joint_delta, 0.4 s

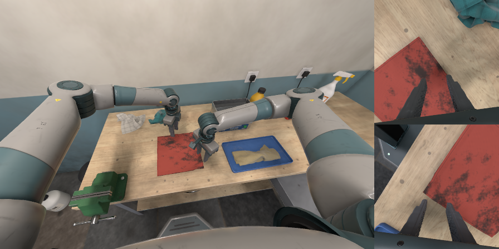R joints 79 36 -104 127 70 -80 -24, 443 -138 966, 0 0 -100, 89 46 0, 45. L joints 87 12 -108 84 -92 71 -44, 626 -1 972, 1 0 -100, 89 -45 1, 46. Torso joints 860. Base. Head -8 48. Camera 135 -12 1583, 66 -9 -75, -14 -99 0

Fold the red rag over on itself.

R491490527428522501583503 L506596483638460490698500 B500500500
